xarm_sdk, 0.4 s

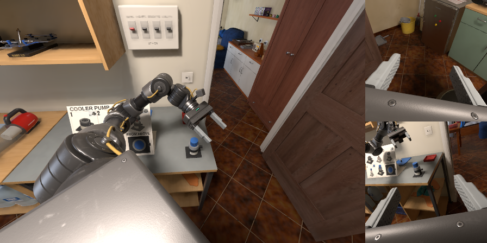R 384 -287 304, 33 93 -13, 94 -34 -5, 86. L 432 214 304, 2 -93 -36, -99 3 -11, 80. Base. Head 46 42. Camera 110 60 664, 52 53 -67, 71 -70 0
right.set_servo_cartesian([383.7, -286.6, 303.8, -161.2, -81.8, 51.5])
right.set_gripper_position(665)
left.set_servo_cartesian([432.0, 214.0, 304.5, -162.3, -67.8, -108.0])
left.set_gripper_position(618)
base.move(0.0, 0.0, 0.0)
head.move(45.6, 42.2)

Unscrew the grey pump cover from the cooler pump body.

right.set_servo_cartesian([395.9, -189.3, 265.7, -162.3, -75.2, 61.5])
left.set_servo_cartesian([465.0, 233.5, 263.0, -166.4, -49.5, -109.7])
head.move(45.5, 42.2)
